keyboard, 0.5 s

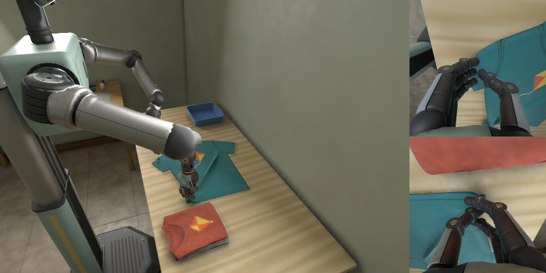R -70 847 752, 1 100 0, -94 0 -34, 0, tips 0 4 143, 23 -14 139, 0 15 151, -23 -13 139. L -259 823 1056, 1 100 1, 94 -1 35, 0, tips 0 9 143, 23 -6 146, 0 -9 147, -23 -6 146. Base. Camera 897, 0 57 82, 100 0 0

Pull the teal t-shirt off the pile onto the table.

L> d4 f9 s5 z12 thumb 0 4 1 index 0 -5 1 middle 0 -4 0 ring 0 -5 1
